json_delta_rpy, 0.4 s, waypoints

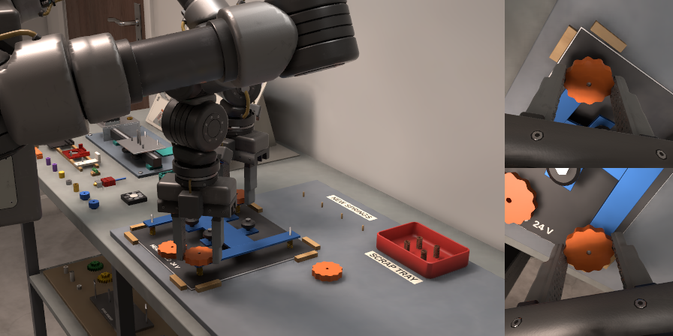R 367 -102 914, 0 0 -100, 81 -59 0, 46. L 511 91 914, 0 0 -100, 50 -86 0, 46. Camera 15 -1104 1456, 38 85 -36, 91 -41 -1

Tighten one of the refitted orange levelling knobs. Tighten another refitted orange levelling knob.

{"right": {"position": {"x": 0.1, "y": -0.2, "z": 0.1}, "grip": 0.54}, "left": {"position": {"x": 0.1, "y": -0.1, "z": 0.6}, "rotation": {"roll": 0.2, "pitch": 0.1, "yaw": -0.2}, "grip": 0.53}}
